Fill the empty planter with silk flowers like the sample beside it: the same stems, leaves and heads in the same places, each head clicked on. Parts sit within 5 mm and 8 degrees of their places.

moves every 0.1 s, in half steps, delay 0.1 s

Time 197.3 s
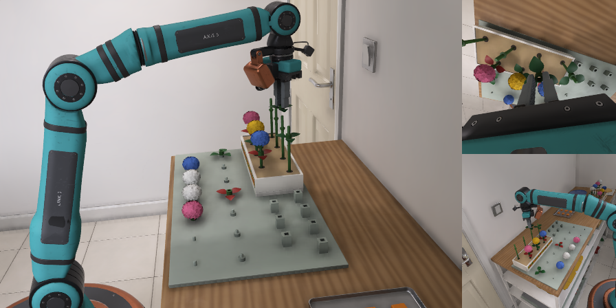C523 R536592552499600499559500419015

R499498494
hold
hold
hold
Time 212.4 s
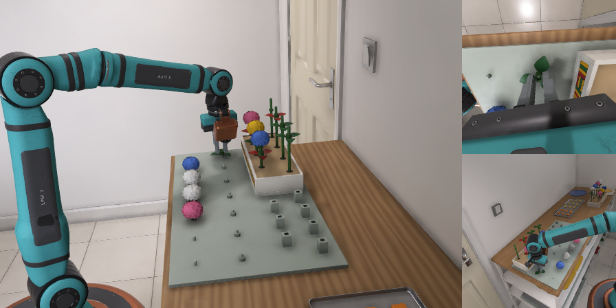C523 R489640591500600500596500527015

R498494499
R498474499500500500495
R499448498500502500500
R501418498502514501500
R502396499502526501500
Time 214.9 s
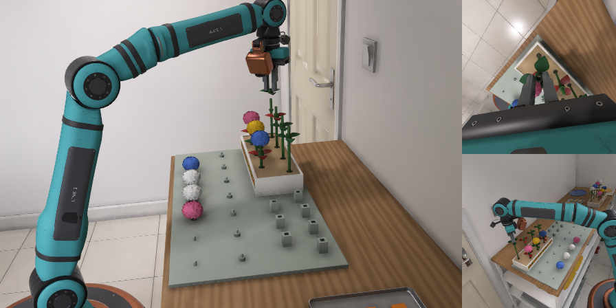C523 R531593596500600500589500454015

R496528497
R496528497
R499530498
R499532498
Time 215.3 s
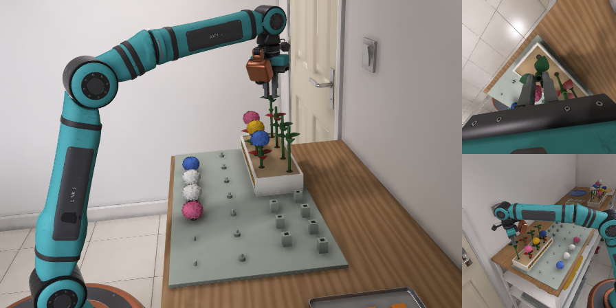C523 R531599596500600500589501454015

R499530498
R497524499
R497514499
R497506499
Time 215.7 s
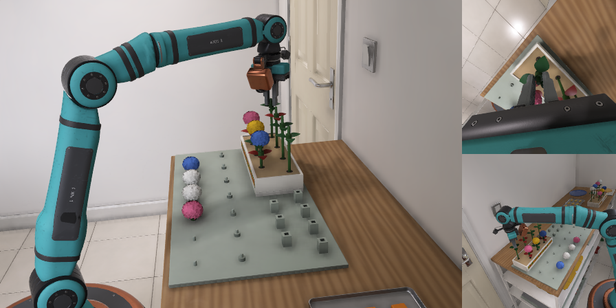C523 R531605597500600500589500454015

hold
hold
R499498498500500500540
R498498496500500500540
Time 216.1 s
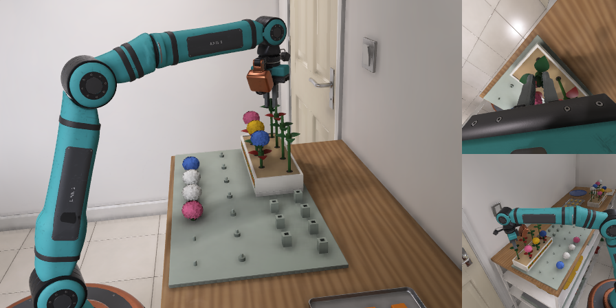C523 R531605597500600500589500454016

R498498496500500500540
R496498497500500500534
hold
hold
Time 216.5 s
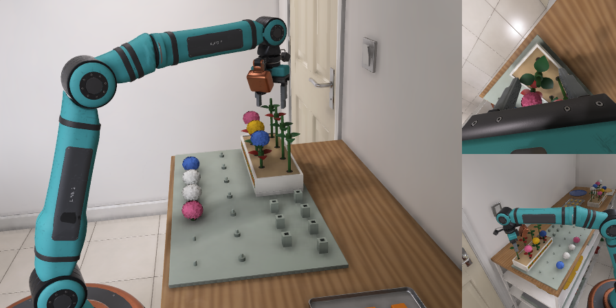C523 R531606596500600500589500454072

R499492498
R499468498
R495442496
R478428489500494500500
R457432477500486500500
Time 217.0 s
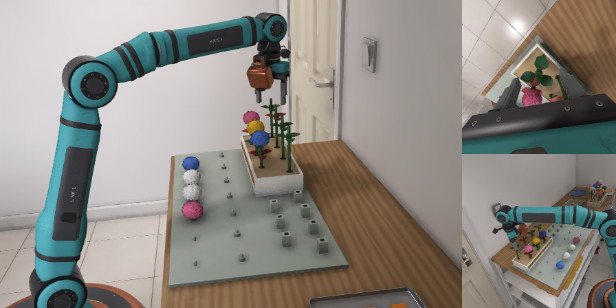C523 R531601597500600500589500454072

R426466463500480500500
R402500451500476500500
R388528446500474500500
R384536444500474500500
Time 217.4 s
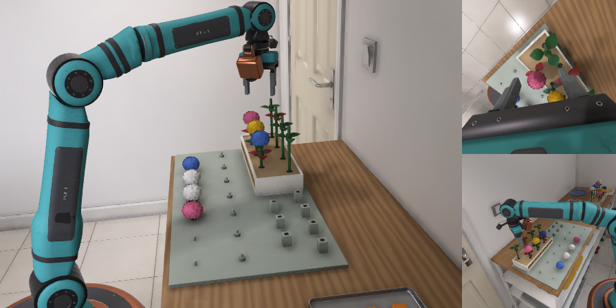C523 R517595590500600500594500466072

R386542443500474500500
R388544445500476500500
R390548445500476500500
R391552447500474500500
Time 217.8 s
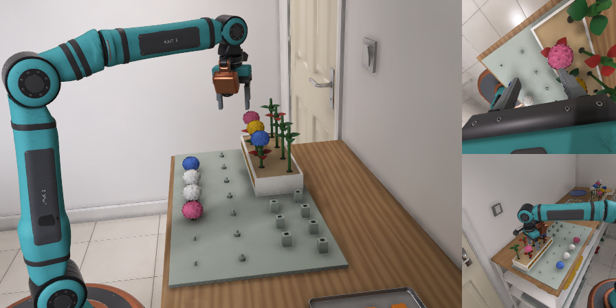C523 R499602581500600500598500480072

R392558447500474500500
R395564448500474500500
R404574453500476500500
R414580459500476500500
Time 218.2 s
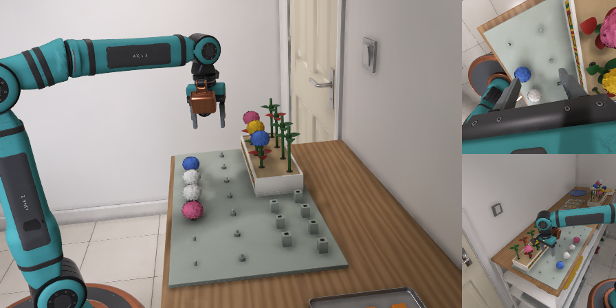C523 R480613572500600500600500496072

R438578470500480500500
R461566480500486500500
R483542491
hold
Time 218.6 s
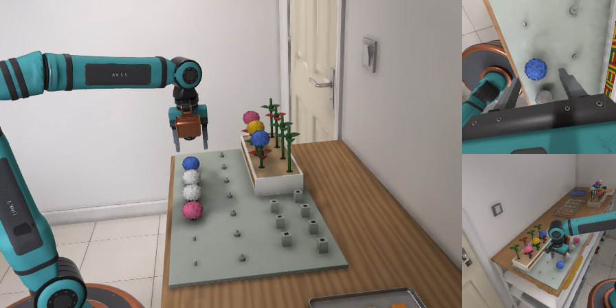C523 R468628566500600500600500509072

hold
hold
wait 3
R500498502
hold
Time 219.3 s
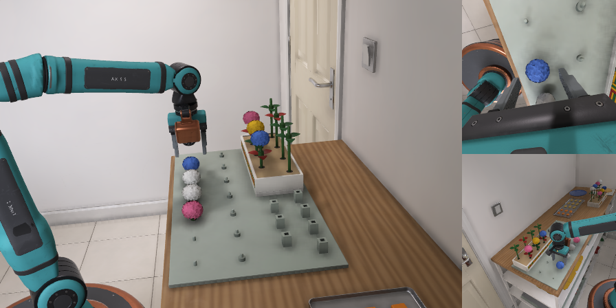C523 R467630565500600500599500510072

hold
hold
R496512498500500500486
R496528498
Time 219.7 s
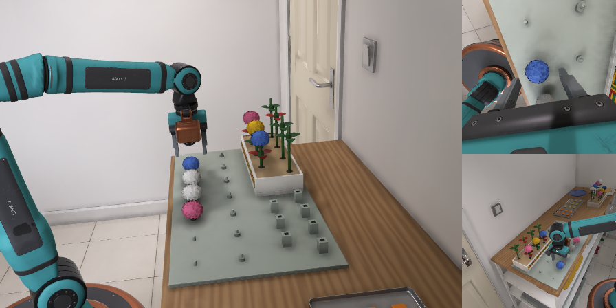C523 R467630566500600500599500510070

R494544497
R494548497
R494542499
R496530500
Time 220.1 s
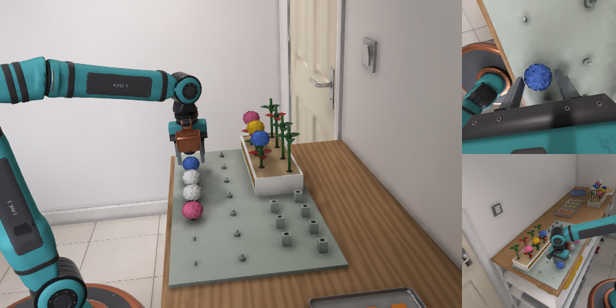C523 R467638565500600500599500510058

R498516500
hold
hold
hold
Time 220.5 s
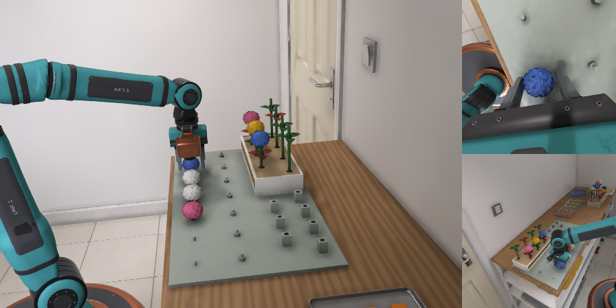C523 R467641566500600500599500510058

R498498498500500500497
hold
R498498498500500500497
hold
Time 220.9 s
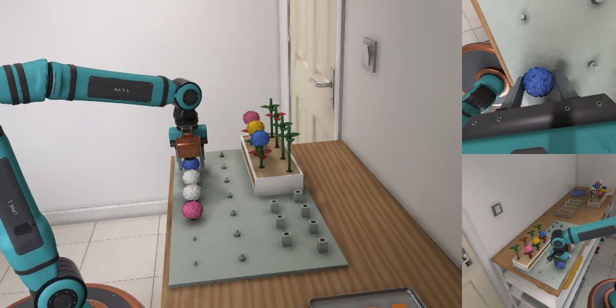C523 R467641565500600500599500510053

R498496500500500500497
hold
R498494500
R500474500500500500497
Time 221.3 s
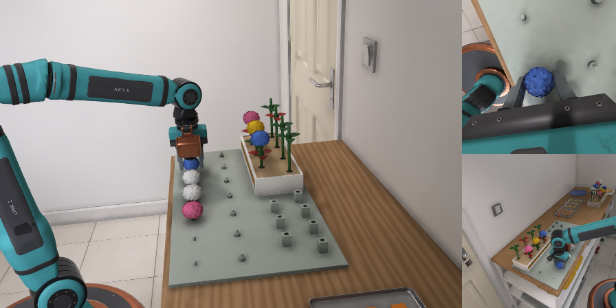C523 R466641565500600500599500510050

R506448501
R524420502
R542404506500500500497
R561402510
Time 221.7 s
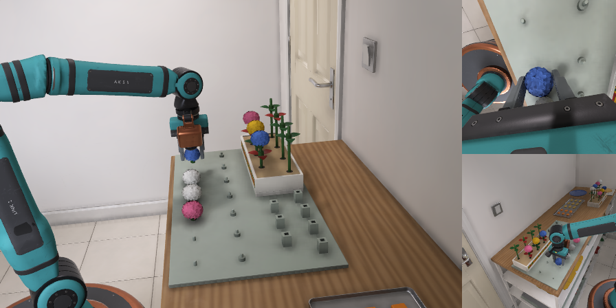C523 R469631566500600500599500510048

R575408512
R587416513500500500497
R593422513
R597428514
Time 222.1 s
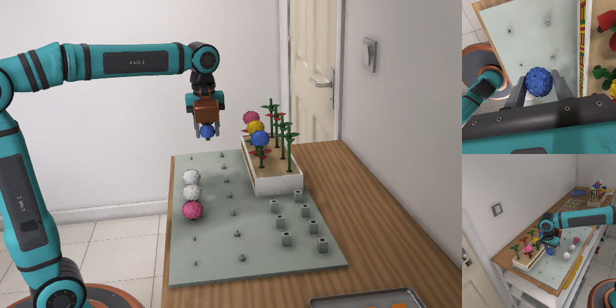C523 R485613569499600500599501510046

R599434514
R601438514500500498497
R605442517
R607446515
